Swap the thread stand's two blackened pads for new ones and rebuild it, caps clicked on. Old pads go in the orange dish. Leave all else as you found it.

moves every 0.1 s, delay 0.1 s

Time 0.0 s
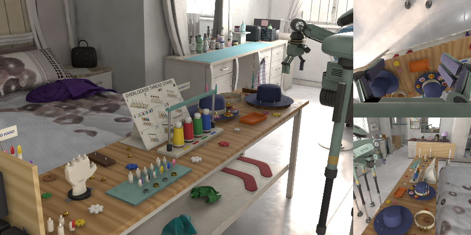C518 R657613781500600500419500441120e739588771

hold
B500502500
B501506500
B501513500
B502519500
B503525500
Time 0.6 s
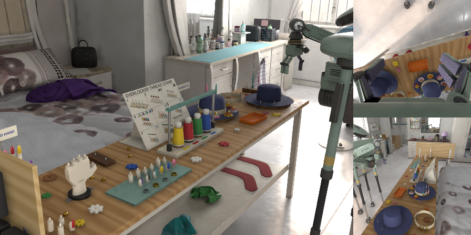C518 R654613780500600500419500441120e737588770

B504531500
B504535500
B504539501
B504541501
B505543500
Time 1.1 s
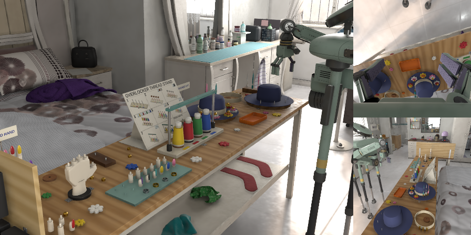C518 R637613770500600500419500441120e719588760

B505544500
B505544500
B505541501
B505540500
B504536500
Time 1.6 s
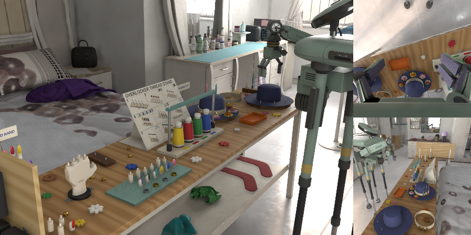C518 R618613759500600500419500441120e700588749

B503532500
B503527501
B502522500
B502515500
B501508500
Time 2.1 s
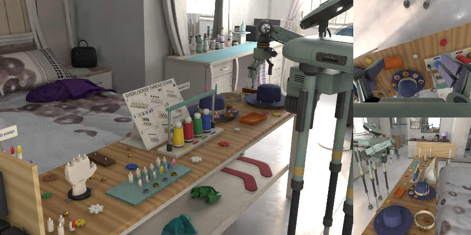C518 R606613752500600500420500441120e688588742

hold
hold
hold
hold
hold
R490502498500502500500
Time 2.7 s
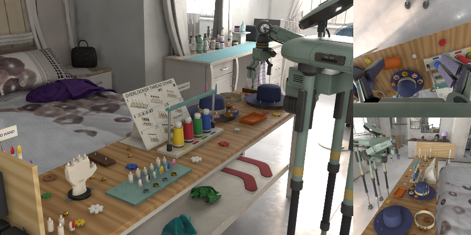C518 R606613752500600500420500441120e688588742

R478503495500505500500
R462506491500511500500
R449508488500517500460
R441509487500524500460e450485520
R436509486500529500460e440498529
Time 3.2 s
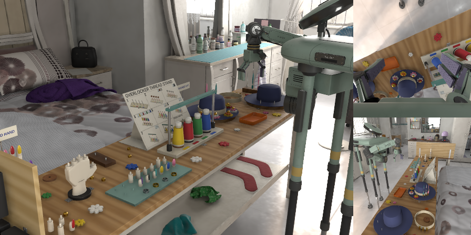C518 R589616748501600500410501457117e672580747

R434510486500532501460e434507530
R435510486500533501460e433510525
R435510485500534501460e433508517
R435511485501533501460e435504508
R436511485501532501461e435507504
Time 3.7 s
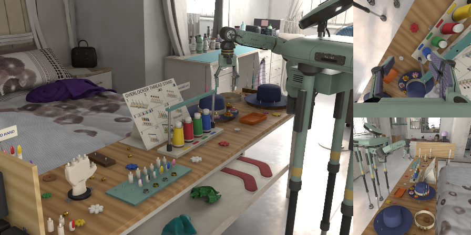C518 R559620741501600499400501507079e644583757

R435510485500531501500e435506499
R437510486500527501500e439504493
R443510488501522501500e444510492
R456509490501514501500e458514494
R471508494500508501500
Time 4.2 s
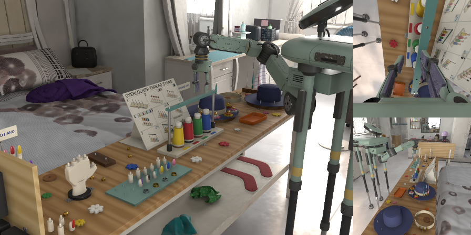C518 R525626733501600500417501556040e607587755

R486504498
hold
hold
R500501500
hold
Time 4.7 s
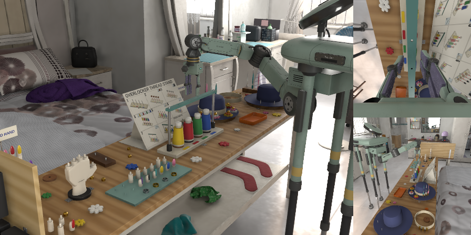C518 R519627732500600500419501559040e604588754

hold
R501506500500500500496
R501513500
R501517500
R501515500
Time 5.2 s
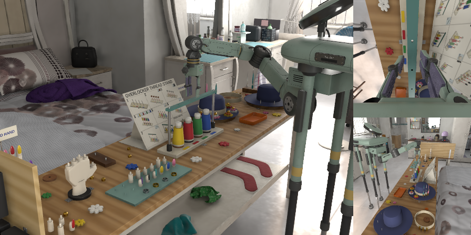C518 R520630732500600500419500559036e605589755

R501510500
hold
R500501501
R500500500500500500481
hold
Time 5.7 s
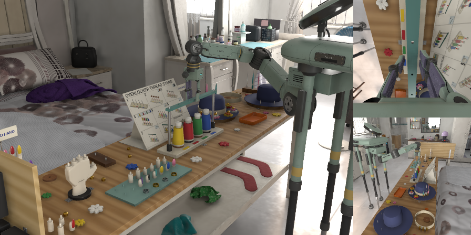C518 R520634732500600500419500559036e605591756

R500500500
hold
hold
hold
hold
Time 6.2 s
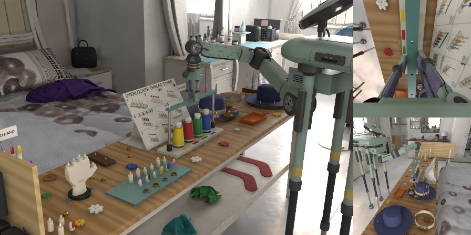C518 R520634732500600500419500559024e605591756

hold
R500494500
R500488500
R500483500
R502483498
R510485493
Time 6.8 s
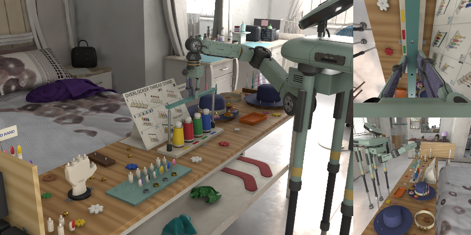C518 R520629732500600500419500559024e605588755

R519492486
R531503477
R538515471
R540526471
R538534472
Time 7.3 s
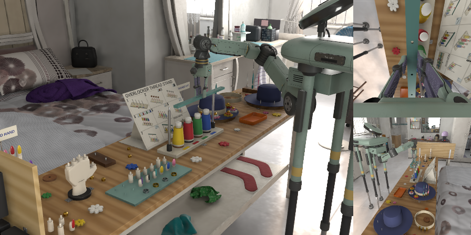C518 R533631722500600500419499559024e616587758

R534540475
R530545478
R527547481
R525549481
R523550483
